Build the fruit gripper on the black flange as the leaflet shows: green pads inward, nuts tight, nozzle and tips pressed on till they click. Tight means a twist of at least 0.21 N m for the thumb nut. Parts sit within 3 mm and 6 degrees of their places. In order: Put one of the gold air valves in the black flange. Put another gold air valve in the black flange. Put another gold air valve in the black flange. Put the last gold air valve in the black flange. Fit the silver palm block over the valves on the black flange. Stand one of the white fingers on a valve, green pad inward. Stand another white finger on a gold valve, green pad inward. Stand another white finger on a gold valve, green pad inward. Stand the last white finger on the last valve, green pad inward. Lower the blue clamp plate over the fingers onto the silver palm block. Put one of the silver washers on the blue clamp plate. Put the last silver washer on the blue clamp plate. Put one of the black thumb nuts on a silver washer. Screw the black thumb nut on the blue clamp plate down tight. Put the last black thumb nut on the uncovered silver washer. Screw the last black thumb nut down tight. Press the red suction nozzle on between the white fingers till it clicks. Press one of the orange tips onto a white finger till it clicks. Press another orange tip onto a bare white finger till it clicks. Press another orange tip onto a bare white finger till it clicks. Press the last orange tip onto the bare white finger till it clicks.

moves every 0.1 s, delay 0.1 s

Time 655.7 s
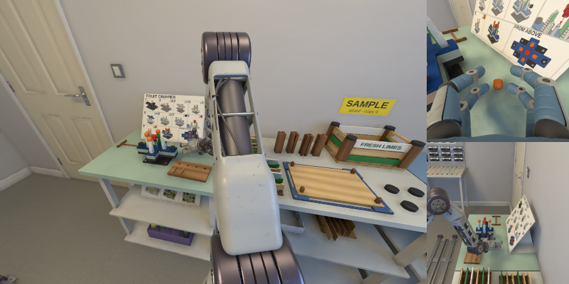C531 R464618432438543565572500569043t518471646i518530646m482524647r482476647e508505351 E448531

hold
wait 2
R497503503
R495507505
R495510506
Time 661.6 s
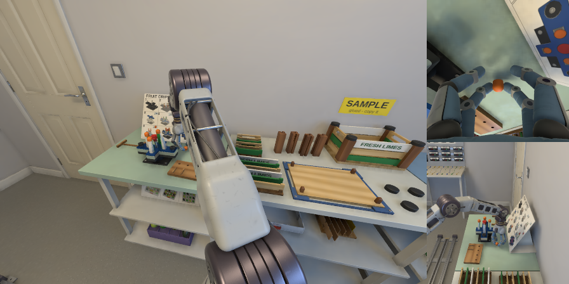C531 R458621436507599492573500569043t518471646i518530646m482517649r482484649e485524359 E448531

hold
R500503500
R500507500
R500508500
R500507500
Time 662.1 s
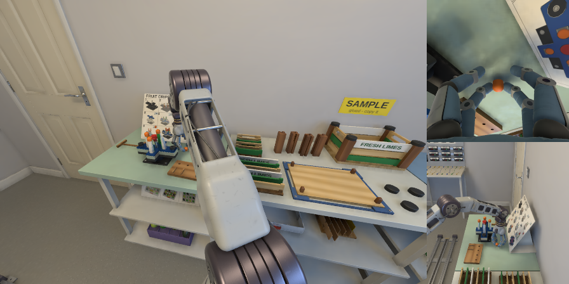C531 R458623436507599492573500569043t518471646i518530646m482517649r482484649e485524360 E448531

R500505500
hold
R500502500
hold
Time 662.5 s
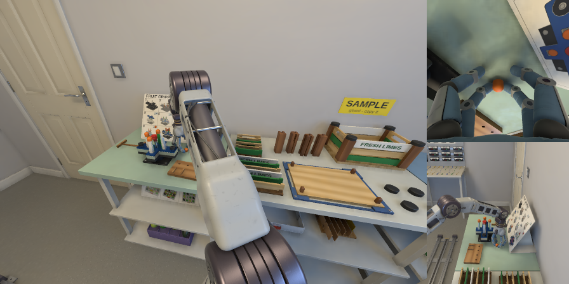C531 R458624437507599492573500569043t518471646i518529646m482516649r482484649e485525360 E448531

Ri500500501
hold
hold
R500501500
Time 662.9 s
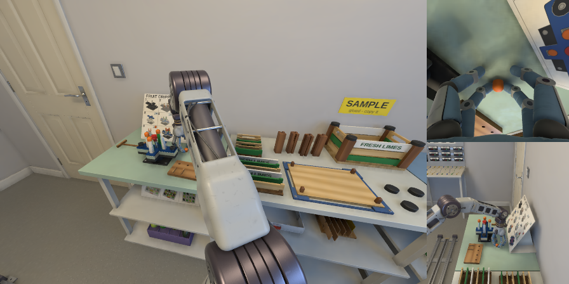C531 R458624437507599492573500569043t518471646i518529647m482516649r482484649e485525360 E448531

hold
R500500500
hold
hold
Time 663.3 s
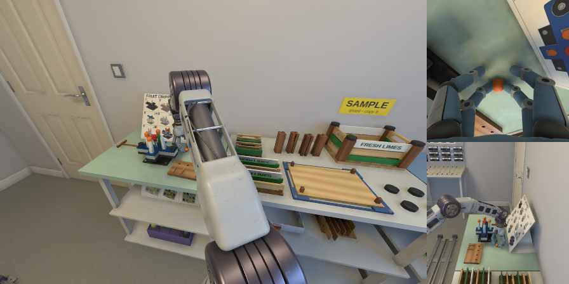C531 R458624437507599492573500569043t518471646i518529647m482517649r482484649e485525360 E448531

Ri500501499m500508500r500492500
Rm500510500r500490500
hold
Rm500505500
Rm500500499r500500499
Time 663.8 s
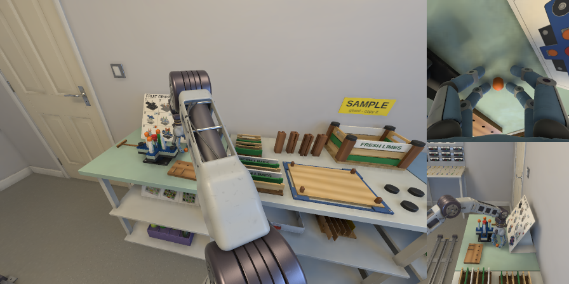C531 R458624437507599492573500569044t518471646i518530646m482525649r482475649e485525360 E448531

Ri500499500m500499498r500501498
Rm500499498r500501498
Rr500500498
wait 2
R500499499m500499500r500501500
R502498497501500501500t500504501i500496501
R504497495
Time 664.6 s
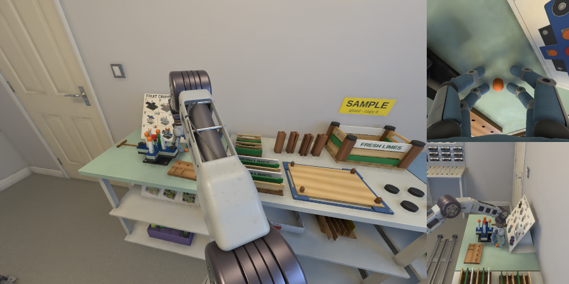C531 R458624436507599492573500569043t518471646i518529646m482524647r482476647e485525360 E448531

R506496494502500502500t500504500i500496500
R506497493502500502500i500497499m500497499r500503499
R507496493503500503500t500506498i500491497m500491497r500509497
R506499493t500501500i500499500m500499500r500501500
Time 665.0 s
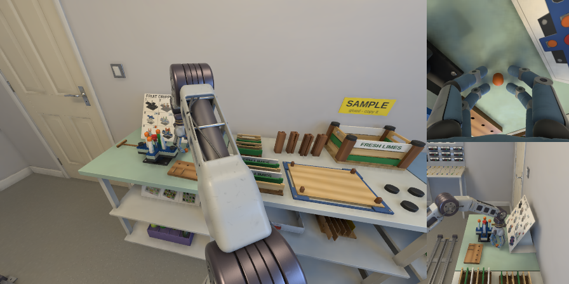C531 R460623434504600495572500569033t518475646i518525646m482522647r482478646e488518357 E448531

R507500493502500502500t500504499i500495499m500496499r500504499
R506503493502500502500t500499501i500502501m500505501r500495501
R507502494502500502500r500496501
R505502495502500502500i500502501
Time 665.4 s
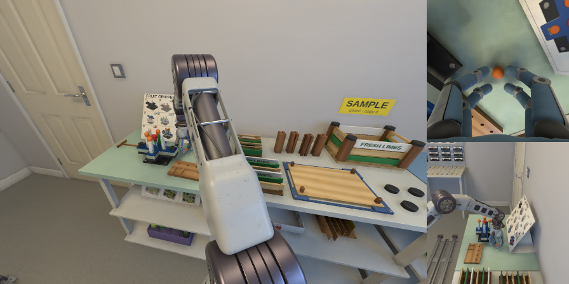C531 R463623431501600498572501569027t518478646i518521646m482520646r482480646e490514354 E448531

R503501497
R501501498
hold
R500500500
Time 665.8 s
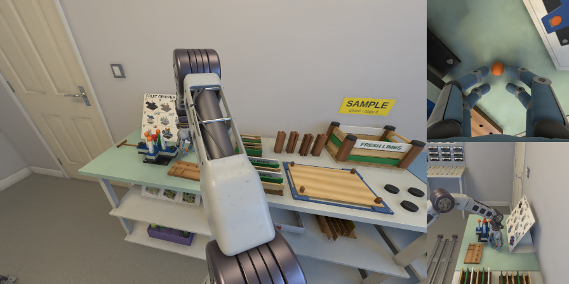C531 R464624430500600499573501569030t518477647i518523646m482523646r482477647e491513353 E448531

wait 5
R499500501
hold
hold
hold
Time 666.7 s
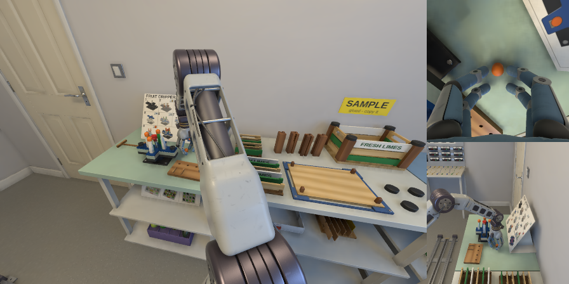C531 R464624430500600499572501569030t518477647i518523646m482523646r482477647e491513353 E448531

Rt500504500i500497500m500497500r500504500
Rt500507500i500494500m500494500r500507500
Rt500510500i500490500m500490500r500510500
Rt500505500i500493500m500490500r500505500
Rt500500499i500501500m500495500r500505500
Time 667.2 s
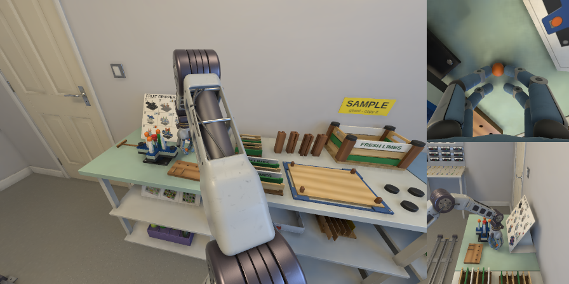C531 R464624430500600499572501569019t518483647i518518647m482516646r482484647e491513353 E448531

Rt500503499i500497499m500499500r500501500
Rt500508498i500491497m500495498r500507498
Rt500512496i500484494m500489495r500512494
Rt500513495i500480492m500486493r500516493
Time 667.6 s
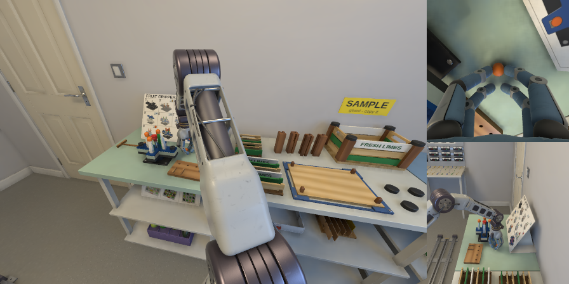C531 R464624430500600499572501569017t518485647i518518647m482509645r482491645e491513353 E448531

Rr500511495
Rt500513495i500480492m500492496
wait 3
Rt500507498i500490497m500496499r500504499
Rt500499500i500499500m500499500r500501500
Ri500501500m500501500r500499500
hold
Rt500500499i500501499m500501499r500499499
Rt500499500i500501500r500499500
Rt500495499i500505499m500505500r500495500
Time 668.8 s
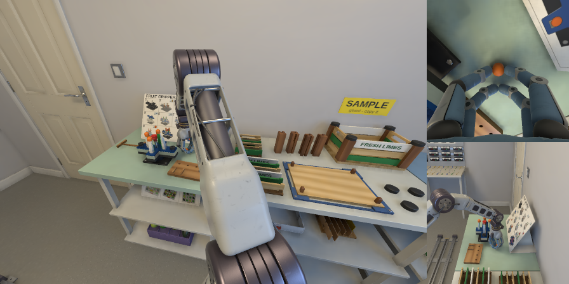C531 R464624430500600499572501569021t518483647i518520647m482508643r482493643e491513353 E448531

Rt500495500i500505500m500509502r500490502
Rt500497500i500503500m500510503r500489502
Ri500499500m500508502r500491502
Rm500505502
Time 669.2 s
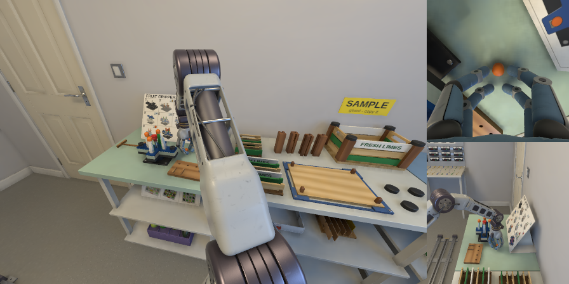C531 R464624430500600499572501569029t518479647i518523647m482517646r482482645e491513353 E448531

Ri500498500m500503501r500497501
R501500499
Ri500499500m500501500
R501501499m500501500
hold
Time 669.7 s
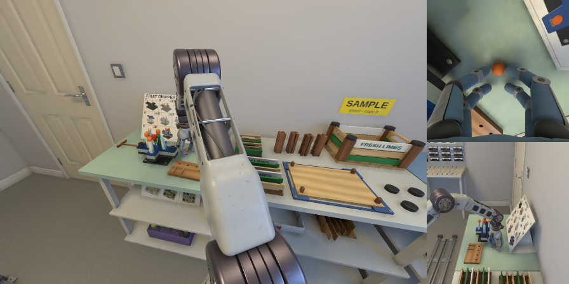C531 R464624430500600499572501569027t518479647i518522647m482520647r482480646e491513353 E448531

hold
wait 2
R501500501
hold
hold
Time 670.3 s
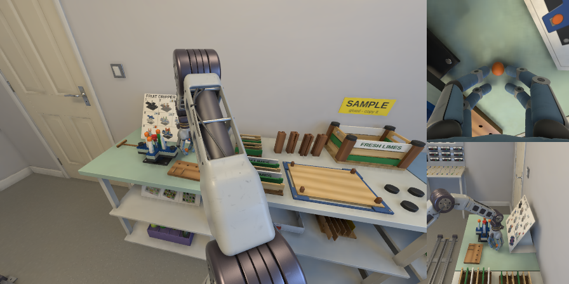C531 R465624430500600499573501569027t518479647i518521646m482521647r482480646e491513353 E448531

hold
Rt500502500i500499500m500498500r500501500
Rt500505500i500495500m500495500r500505500
Rt500505500i500492500r500508500
Rt500505500i500495500m500495500r500504500
Rt500501500i500501500m500495500r500505500
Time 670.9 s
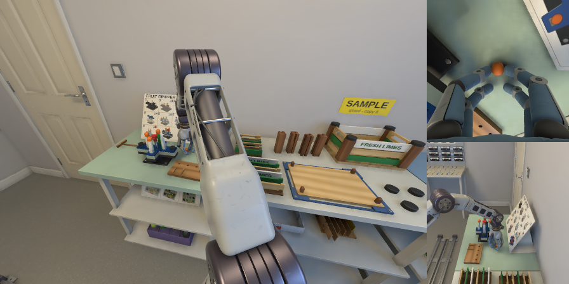C531 R465624430500600499572501569019t518482647i518517647m482516647r482485646e491513353 E448531

Ri500501499m500495500r500504500
Rt500505499i500493498m500496499r500504499
Rt500509497i500486495m500492496r500509496
Rt500513495i500480493m500487493r500513493
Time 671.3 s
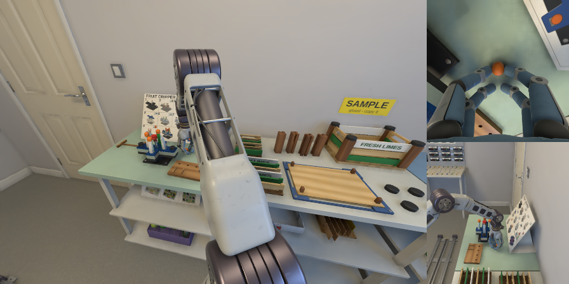C531 R465624430500600499572501569018t518484647i518517647m482510645r482490645e491513353 E448531

Rr500512494
Rt500513495i500481493m500491496
Rr500508497
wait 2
R500494500
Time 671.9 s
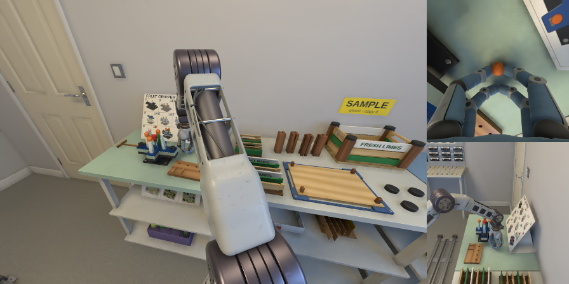C531 R465624430500600499572501569016t518484647i518516647m482506643r482495643e491513353 E448531

R500485500
R500471500
R499460499
R496448497
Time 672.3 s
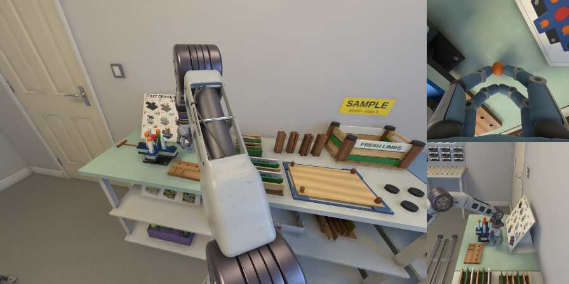C531 R465616430500600500572501569016t518484647i518516647m482506643r482495643e492511351 E448531

R491444493
R479448483
R468458473
R460468467
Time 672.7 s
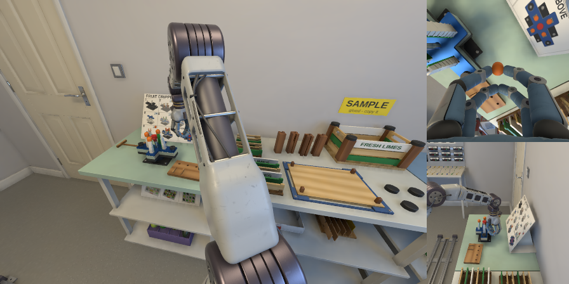C531 R459595425500600500572500569016t518484647i518516647m482506643r482495643e492502343 E448531

R460475467
R464482470
R471488476
R482498486
